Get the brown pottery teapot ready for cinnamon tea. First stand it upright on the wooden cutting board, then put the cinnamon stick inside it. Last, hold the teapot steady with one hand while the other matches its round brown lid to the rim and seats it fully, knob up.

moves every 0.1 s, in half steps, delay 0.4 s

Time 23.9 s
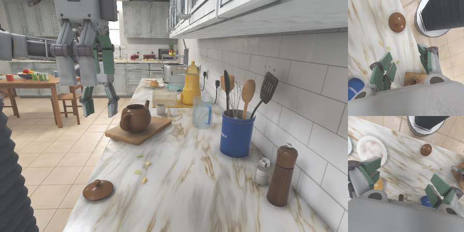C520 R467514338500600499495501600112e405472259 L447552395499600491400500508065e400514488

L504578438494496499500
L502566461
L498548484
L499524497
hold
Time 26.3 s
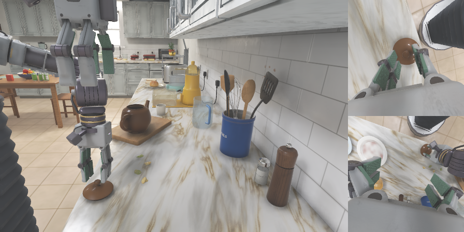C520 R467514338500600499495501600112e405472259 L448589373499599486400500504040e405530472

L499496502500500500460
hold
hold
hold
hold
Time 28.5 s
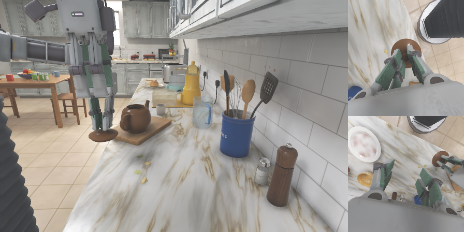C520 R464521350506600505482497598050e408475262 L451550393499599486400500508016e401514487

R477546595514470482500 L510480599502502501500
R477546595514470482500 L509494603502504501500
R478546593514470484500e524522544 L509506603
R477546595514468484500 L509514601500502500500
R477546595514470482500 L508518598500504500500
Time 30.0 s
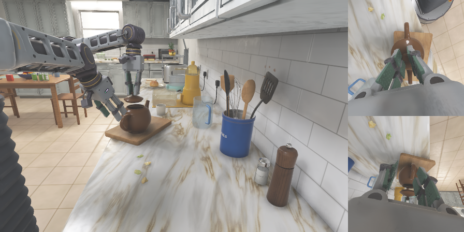C520 R449562429524581553412496547050e425498299 L460549471497599485401499515016e368509515

hold
hold
hold
hold
hold
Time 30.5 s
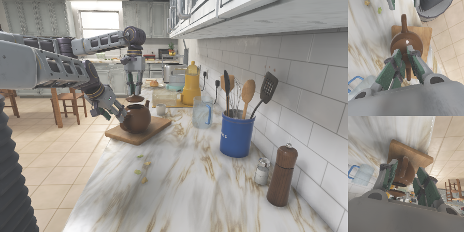C520 R446567439523577560407500536050e425503306 L460549474498599486401500516016e367509515

R497496497 L497496497
R495494496 L498496495
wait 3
R502508505500498500490 L496498498
R506522516 L496502498
R510536526 L497506497
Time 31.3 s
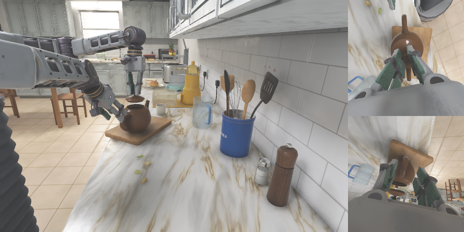C520 R446567439523577560407500536050e425502306 L460549473498599486401500516016e368509515

R512544532502500501500 L497506497
R509538528 L496506498502500501500
R506526520 L496504498
R502512510 L497500497
hold
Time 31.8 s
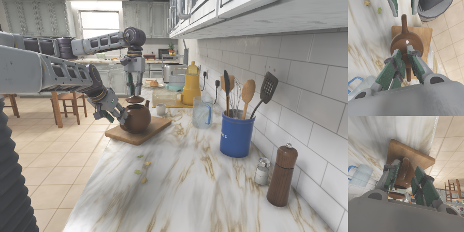C520 R448572443522577560406500535040e425505310 L460550473498599486401500516016e367509515

hold
R497496497500500500460
hold
hold
hold
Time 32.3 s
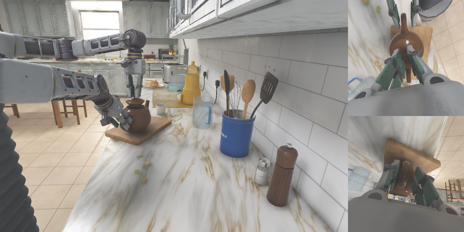C520 R450579448522577560406499535040e424510316 L460552473497599487401499516016e367509515

hold
hold
hold
hold
L496506498e503496499
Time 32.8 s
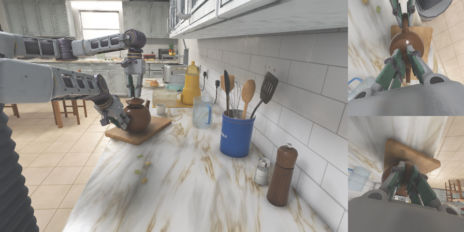C520 R450579448522577560406500535017e424510316 L460552473497599486401499516016e367510515

L497518501
L498520499
L496518498
L497514497
L497512497
L497506497
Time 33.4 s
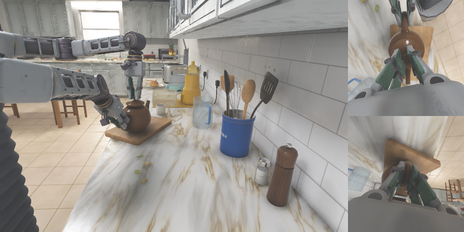C520 R450579448522577560406500535017e424509316 L460555474497599486401499516016e367509515

L496502498
hold
hold
L498500499500500500512
R499496497500498500523 L497496497500500500522
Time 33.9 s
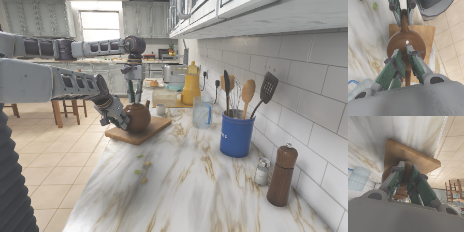C520 R450579448522577560406500535017e424509316 L460558474498599487401500516016e366510515

hold
hold
hold
R495496496500500500520 L496492498500500500522
R492486488 L497480501
R490474478 L497466503
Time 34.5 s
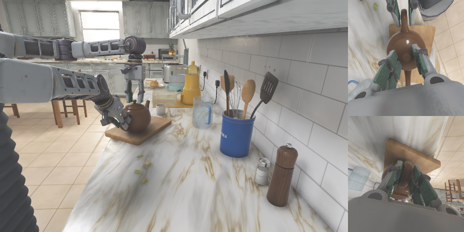C520 R450579448522577560406500534035e424509316 L460558474497599486401500516038e366510515

R482462457 L482450501
R472458439500500500525 L464442497500500500525
R467466428 L438450492
R465478427 L416466486
R472488441 L409476483
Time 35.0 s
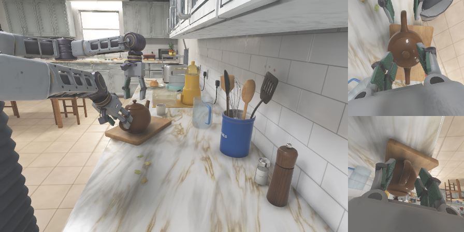C520 R449575445522577560406500534061e424508313 L459554474497599486401500516060e366509516

R481492463 L415480484
R491496481 L435486488
L458492492
L480496495
hold
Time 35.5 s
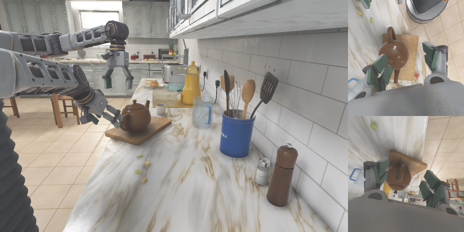C520 R441569427522577560406500535086e424503294 L438543471498599487401500516085e349503522

hold
hold
L495496496
hold
R496498498
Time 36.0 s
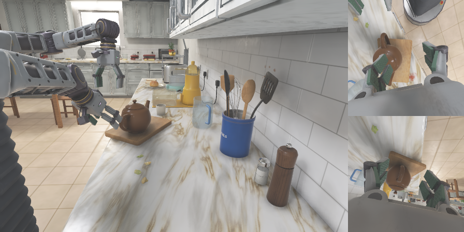C520 R441569427522577560406499535086e424503293 L433543471497599486401500516085e345502523

R496498498
hold
hold
R497496497
hold
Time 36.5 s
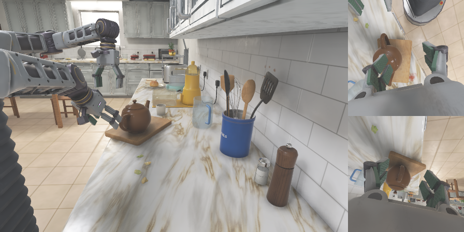C520 R441569427522577560406499535086e424503294 L433543471497599486401499516085e345502523

hold
hold
hold
hold
hold
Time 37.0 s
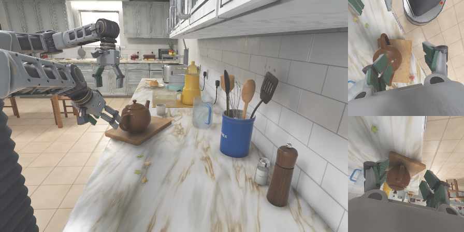C520 R440569427522577560406499535086e424503293 L433543471497599486401499516085e345502523

done
